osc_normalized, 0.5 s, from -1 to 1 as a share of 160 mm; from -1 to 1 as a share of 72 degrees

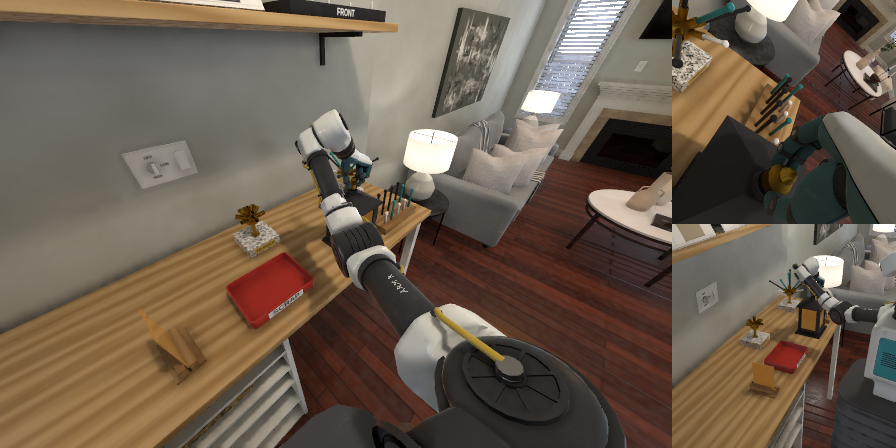R 563 -508 262, 0 0 -100, 8 -100 0, 22, tips 15 28 124, 24 66 125, 6 65 125, -10 40 61, -21 40 55. Base. Head -37 38. Camera 66 -57 625, 62 -47 -62, -61 -80 0

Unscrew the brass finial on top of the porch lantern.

[0.000, -0.004, -0.005, 0.000, 0.002, 0.718, 0.85, 0.002, 0.010, -0.005, 0.000, 0.000, 0.000, 0.000, 0.000, 0.000, 0.002, 0.010, -0.025, -0.007, 0.005, -0.014, 0.000, 0.000, 0.000, 0.000, 0.000]
